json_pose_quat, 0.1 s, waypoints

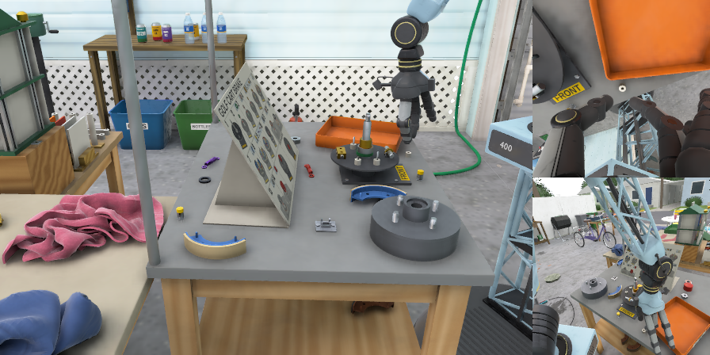R 273 -293 74, -7 11 -99, -82 -57 -1, 26, tips 0 -26 176, 30 124 157, 0 24 178, -30 123 159. Base. Camera 1135 708 555, -35 -83 -44, -92 39 -1
{"arm": {"position": [0.273, -0.293, 0.074], "rotation": [0.036, -0.885, 0.461, 0.056], "gripper": 0.026, "thumb": [0.000, -0.026, 0.176], "index": [0.030, 0.124, 0.157], "middle": [0.000, 0.024, 0.178], "ring": [-0.030, 0.123, 0.159]}, "base": [0.000, 0.000, 0.000]}

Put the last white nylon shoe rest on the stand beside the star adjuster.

{"arm": {"position": [0.272, -0.294, 0.056], "rotation": [0.039, -0.867, 0.493, 0.060], "gripper": 0.025, "middle": [0.000, 0.023, 0.178], "ring": [-0.030, 0.125, 0.156]}, "base": [-0.001, 0.000, 0.000]}
